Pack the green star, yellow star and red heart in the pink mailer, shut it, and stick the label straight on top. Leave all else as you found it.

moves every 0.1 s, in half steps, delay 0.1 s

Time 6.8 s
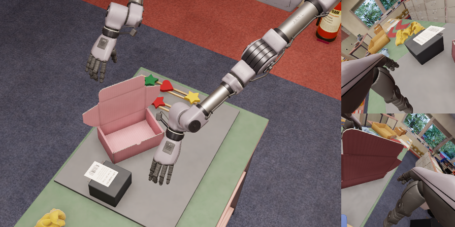C550 R461839584500600500455500411096t515488623i526605624m505606625r484606622l460602603e495777683 L516867492500600500545500589096t515512623i526395624m505394625r484394622l460398603e591773542

hold
R499506508502506500500
R498516521502516500500
R495530538504528501500
R492542554506540501500
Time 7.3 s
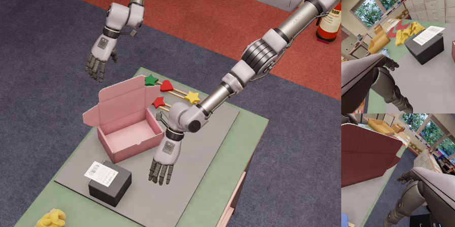C550 R460841587500600501448501414096t515488623i526605624m505606625r484606622l460602603e496777684 L515867492500600500545500589096t515512623i526395624m505394625r484394622l460398603e591773542

R491550565506548501500
R490550569506550501500
R493550570507552503500
R493548572505552503500
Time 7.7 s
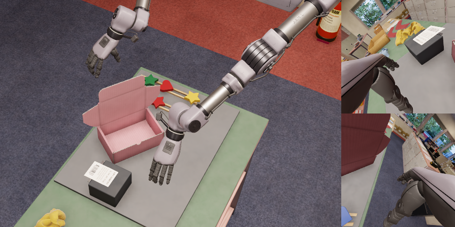C550 R459851600501600505423504436096t515488623i526605624m505606625r484606622l460602603e504782688 L516867492500600500545500589096t515512623i526395624m505394625r484394622l460398603e591773542

R495548574505552505500
R493546574503550506500
R495546574503550506500
R495544572503548506500
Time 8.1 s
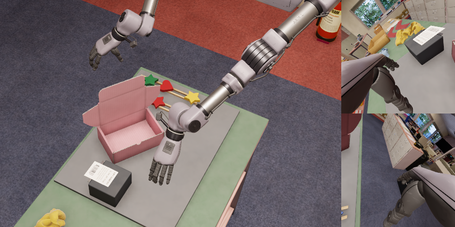C550 R458860615500600507405503468096t515488623i526605624m505606625r484606622l460602603e513787691 L516867492500600500545500589096t515512623i526395624m505394625r484394622l460398603e591773542

R495538562503544506500
R499530549501534506500
R499518529501520504500
hold
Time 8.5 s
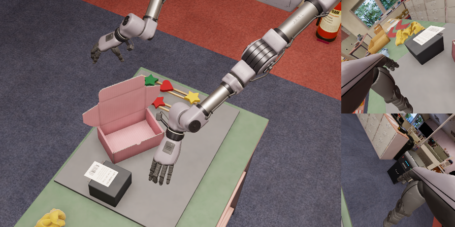C550 R457867627499600508400499495096t515488623i526605624m505606625r484606622l460602603e520791691 L516867492500600500545500589096t515512623i526395624m505394625r484394622l460398603e591773542

R498502502
R500500500
hold
B500504500
B500515500
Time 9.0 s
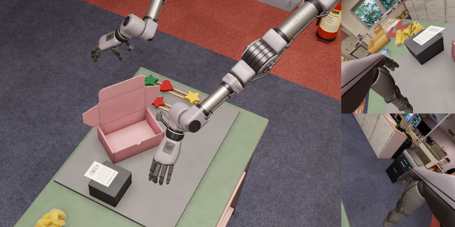C550 R457868628499600509400499497096t515488623i526605624m505606625r484606622l460602603e521791691 L516867492500600500545500589096t515512623i526395624m505394625r484394622l460398603e591773542

B500530500
R506502497500502500500 B500544500
B500555500
B500561501
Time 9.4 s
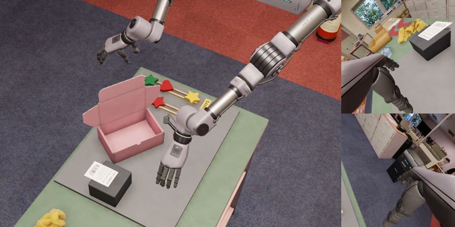C550 R466868623499600509400499497096t515488623i526605624m505606625r484606622l460602603e530791687 L525867488500600500545500589096t515512623i526395624m505394625r484394622l460398603e601773537

B500564501
B500562500
B500554500
B500544500
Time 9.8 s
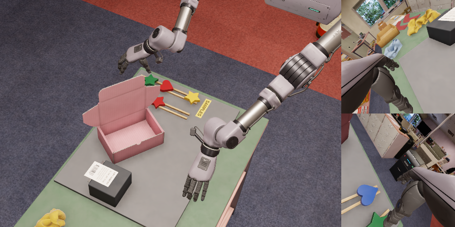C550 R489868611499600509400499498096t515488623i526605624m505606625r484606622l460602603e553791675 L548867476500600500545500589096t515512623i526395624m505394625r484394622l460398603e623773525

B500531500
B500516500
hold
hold
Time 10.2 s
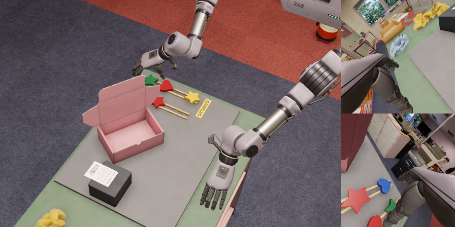C550 R502868604499600509400499498096t515488623i526605624m505606625r484606622l460602603e565791668 L561867469500600500545500589096t515512623i526395624m505394625r484394622l460398603e636773519

hold
hold
hold
hold
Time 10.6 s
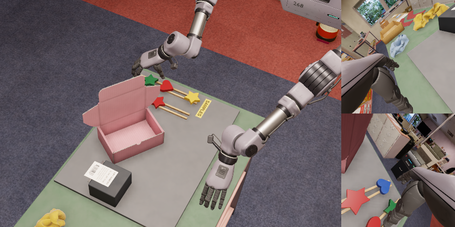C550 R501868605499600509400499498096t515488623i526605624m505606625r484606622l460602603e565791669 L560867470500600500545500589096t515512623i526395624m505394625r484394622l460398603e635773519

hold
Rr500497501
Rr502477499l503488505
Rr505443480l509458503
Rr504440455l513438479
Rr502462450l509452455
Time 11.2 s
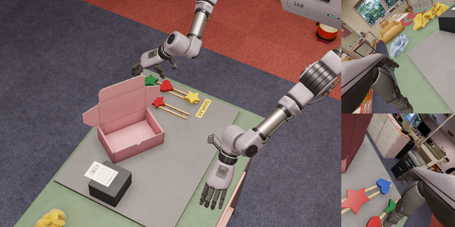C550 R501868605499600509400499498096t515488623i526605624m505606625r488562613l467572609e565791669 L560867470500600500545500589096t515512623i526395624m505394625r484394622l460398603e635773519

Rl503479456
hold
Rr500500494l500500493
Rr500501496l500500497
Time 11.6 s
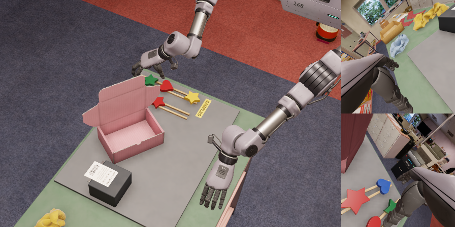C550 R501868605499600509400499498096t515488623i526605624m505606625r489539570l473537561e565791669 L560867470500600500545500589096t515512623i526395624m505394625r484394622l460398603e635773519

Lr500504501
Lr502523499l503512505
Lr505557480l509542503
Lr504559455l513562479
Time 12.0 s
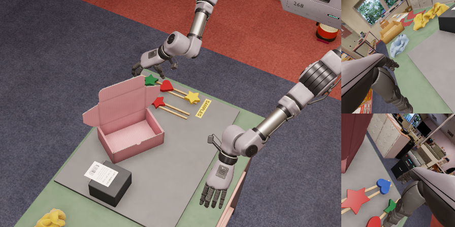C550 R501868605499600509400499498096t515488623i526605624m505606625r489540566l473537559e565791669 L560867470500600500545500589096t515512623i526395624m505394625r485410622l462406607e635773519

Lr502538450l509548455
Ll503521456
hold
Lr500500494l500500493
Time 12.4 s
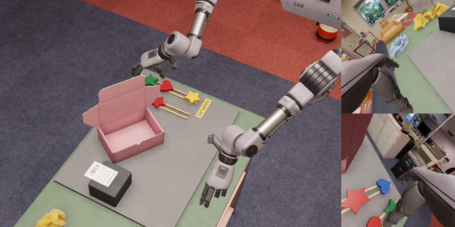C550 R501868605499600509400499498096t515488623i526605624m505606625r489540566l473537559e565791669 L560867470500600500545500589096t515512623i526395624m505394625r489461571l473463564e635773519

R500502502t500502501i500498501m500498500 Lr500499496l500500497
R502506510496504501500t500506501i499495501m500494500
R504512522494508499500t500509501i499491501m500491500
R504518534491510497500t500510501i499490500m500489500
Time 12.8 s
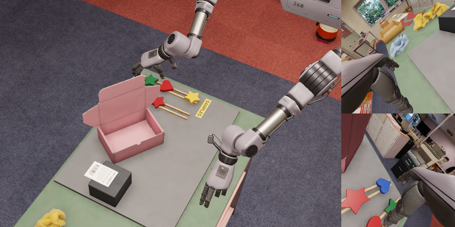C550 R501869606499600507400499499095t515492624i525601626m505602625r489540566l473537559e565791669 L560867470500600500545500589096t515512623i526395624m505394625r489460566l473463559e635773519

R503520538489512498500t500510500i499490500m500489500
R504518536490510500500t500510500i499490500m500489500
R503512526494508499500t500502500i500499500m500499500
R502506512t500513500i500493500m500494499r500500498l500500499
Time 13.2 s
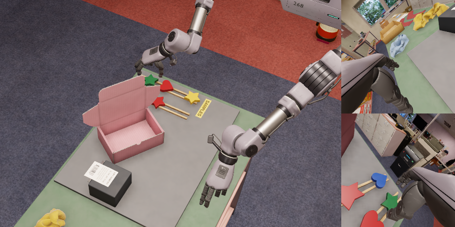C550 R502872613500600501400500506069t515504624i524588626m505589625r489540566l473537559e565787673 L560867470500600500545500589096t515512623i526395624m505394625r489460566l473463559e635773519

R500502502498502500500t500502500i500499500m500498500r500499500l500501500
Rt500503500i500496500m500496500r500500501
Rt500509499i500495500m500494500r500500499l500500499
R500504500t500500499i500499500m500499500r500501500l500499500
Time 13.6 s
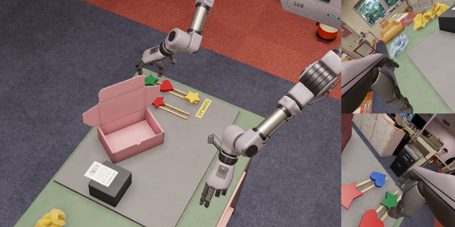C550 R503873614500600500400500508061t515509625i524585626m505586625r489540566l473538559e565786674 L560867470500600500545500589096t515512623i526395624m505394625r489460566l473463559e635773519

R500518500t500498500
R500534500t500499500i500498499m500498500r500500501l500500501
R500544498t500503500i500499499m500499500
R500546498t500509500i500497500m500497500r500500499l500501499
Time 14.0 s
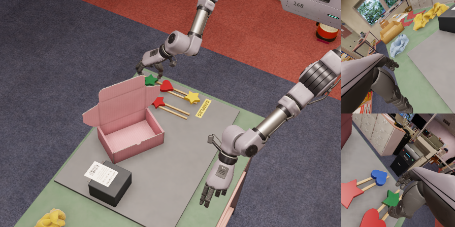C550 R503877614500600500400500508056t515511624i524582625m505583625r489540566l473537559e568789672 L560867470500600500545500589096t515512623i526395624m505394625r489460566l473463559e635773519

R500542498t500501500r500499500l500500501
R500532500t500503500i500495500m500495500l500500501
R500518500t500503500i500495500m500495500r500500501l500500501
Ri500495500m500495500
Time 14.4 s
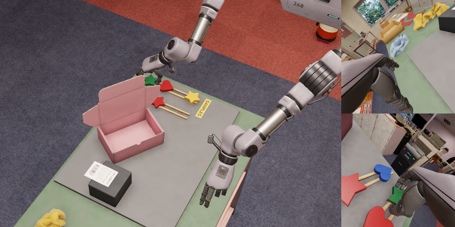C550 R502885613500600500400500508048t515516624i523579625m505580625r489540566l473538560e572796667 L560867470500600500545500589096t515512623i526395624m505394625r489460566l473463559e635773519

Rt500504500i500495500
Rt500503500i500495500m500496500
Rt500503500i500495500m500496500
Rt500499500i500501500m500496500
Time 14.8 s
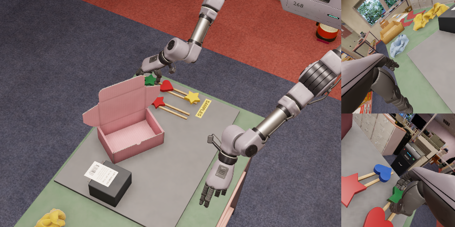C550 R502885613499600500400499508041t515520624i523573625m505577625r489540566l473538560e572796667 L560867470500600500545500589096t515512623i526395624m505394625r489460566l473463559e635773519

Ri500501500m500496501
Rm500496501
Rm500496500
Rm500495500
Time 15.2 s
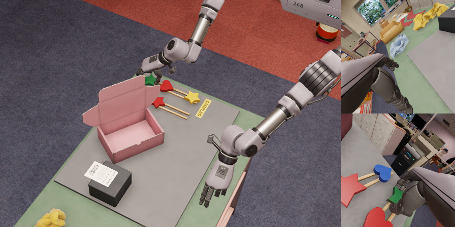C550 R502885613499600500400499508041t515518624i523574625m505575625r489540566l473538560e572796667 L560867470500600500545500589096t515512623i526395624m505394625r489460566l473463559e635773519

Rm500495500
hold
Rm500495500
Rm500495500
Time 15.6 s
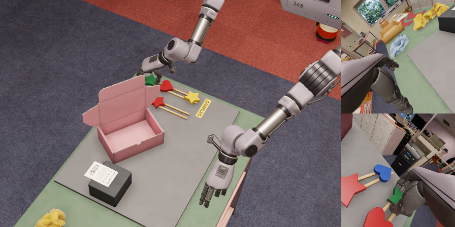C550 R502885613499600500400499508040t515518624i523574625m505573625r489540566l473538560e572796667 L560867470500600500545500589096t515512623i526395624m505394625r489460566l473463559e635773519

Rm500495500
Rt500504500i500498500m500499500
Rt500511498i500495499m500497499r500500498l500500498
Rt501517497i499492499m500494498r500500497
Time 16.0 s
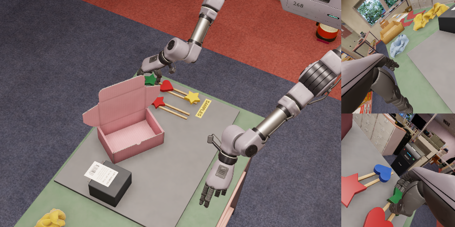C550 R502885613499600500400499508038t515519624i523574625m505570625r489540566l473538560e572796667 L560867470500600500545500589096t515512623i526395624m505394625r489460566l473463559e635773519

Rt501517497i499491499m500493498r500500497l500500497
R502498502t502517497i499490498m500491498r500500497
R502482502r500500497l500500498
R501458496r500500497l500500498
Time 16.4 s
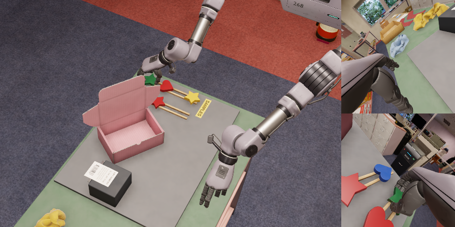C550 R503885613500600500400500508036t515521624i523573625m505570625r489540562l473538557e572796667 L560867470500600500545500589096t515512623i526395624m505394625r489460566l473463559e635773519

R499428484500500502500r500500497l500500498
R500408465503498504500
R500398445503496508500r500501497l500501498
R501398429504496509500
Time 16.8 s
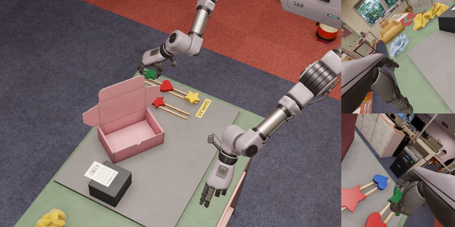C550 R502869609498600501400498507035t515520624i523572625m505569625r489540559l473538555e567789672 L560867470500600500545500589096t515512623i526395624m505394625r489460566l473463559e635773519

R504396422502496510500
R506392422502496510500r500501499l500501498
R509390425502496510500
R513390428501496508500
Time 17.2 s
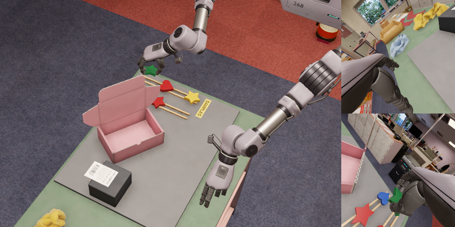C550 R503848593490600502401490504035t515520624i523572625m505569625r488542557l472539552e561789669 L560867470500600500545500589096t515512623i526395624m505394625r489460566l473463559e635773519

R514390430499494508500r500501499l500501499
R514390430499494506500
R509394425497494505500
R503402416494492503500
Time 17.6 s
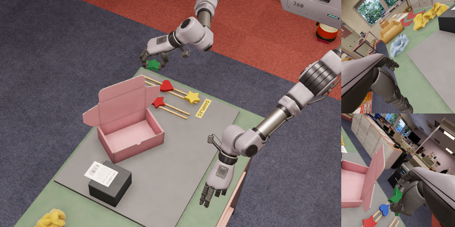C550 R505825579485599501401485501035t515520624i523572625m505569625r488543556l472540551e560796658 L560867470500600500545500589096t515512623i526395624m505394625r489460566l473463559e635773519

R493422404494488501500
R482448391494486499500
R468484382497484496500
R460520381499482496500
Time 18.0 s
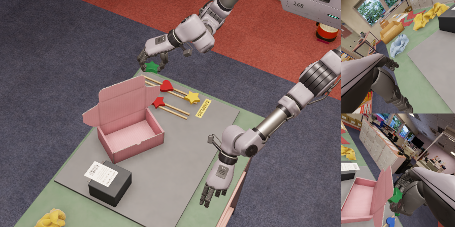C550 R503811559485599496401485493035t515520624i523572625m505569625r488543556l472540551e561808632 L560867470500600500545500589096t515512623i526395624m505394625r489460566l473463559e635773519

R458552392501482496500
R459578410501484496500
R461598430503488493500
R464616446503490493500
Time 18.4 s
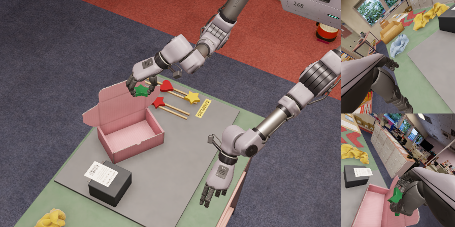C550 R494822538490599496402489481035t515520624i523572625m505569625r488543556l472540551e564811608 L560867470500600500545500589096t515512623i526395624m505394625r489460566l473463559e635773519

R471624465503492491500
R478624482503492491500
R481618497503496493500
R485606507503498493500
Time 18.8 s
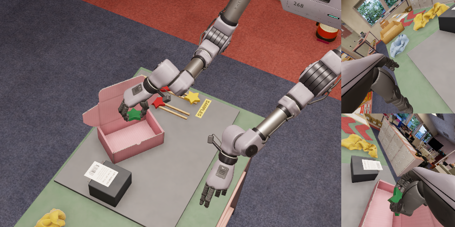C550 R489846531497600499403497475035t515520624i523572625m505569625r488543556l472540551e564810602 L560867470500600500545500589096t515512623i526395624m505394625r489460566l473463559e635773519

R490580512
R494554509500500498500
R497528507500500498500
hold
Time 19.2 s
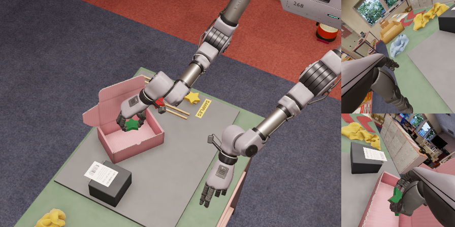C550 R487861532500600500403500474035t515520624i523572625m505569625r488543556l472540551e565810601 L560867470500600500545500589096t515512623i526395624m505394625r489460566l473463559e635773519

hold
Rt503518496
hold
hold
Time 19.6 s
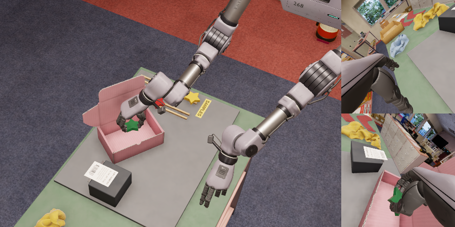C550 R487861532500600500403500474035t515520624i523572625m505569625r488543556l472540551e564810601 L560867470500600500545500589096t515512623i526395624m505394625r489460566l473463559e635773519

R498500500
hold
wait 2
R498516498
R495536495
